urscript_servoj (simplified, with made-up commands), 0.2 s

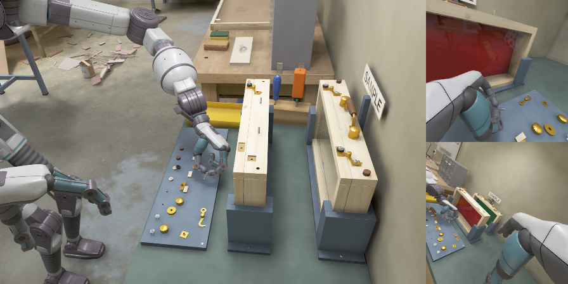R joints 74 99 -54 111 118 -34 -29, 620 -516 346, 25 15 -96, 84 46 29, 119, tips 21 -14 152, 30 130 154, 6 130 155. L joints 89 33 -93 86 64 -20 61, 772 -71 40, -16 -63 -76, -97 24 0, 0, tips 24 -43 134, 28 -69 136, 9 -54 83. Torso joints 471. Base. Camera 952 -829 783, -16 77 -62, 99 15 -6
right: servoj([1.2849, 1.7271, -0.9408, 1.9322, 2.0578, -0.5874, -0.5078])
right: rq_move(0)
right: set_thumb([0.021, -0.014, 0.152])
right: set_index([0.030, 0.130, 0.154])
right: set_middle([0.006, 0.130, 0.155])
left: servoj([1.5555, 0.5780, -1.6253, 1.5073, 1.1215, -0.3562, 1.0683])
left: rq_move(255)
left: set_thumb([0.024, -0.043, 0.134])
left: set_index([0.028, -0.069, 0.136])
left: set_middle([0.009, -0.054, 0.083])
set_torso([0.471])
set_base([0.000, 0.000, 0.0000])

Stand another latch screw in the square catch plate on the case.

left: servoj([1.5636, 0.5843, -1.6192, 1.5209, 1.1238, -0.3694, 1.0718])
left: set_thumb([0.025, -0.046, 0.132])
left: set_index([0.028, -0.065, 0.134])
left: set_middle([0.009, -0.054, 0.084])
set_base([0.000, 0.000, -0.0001])
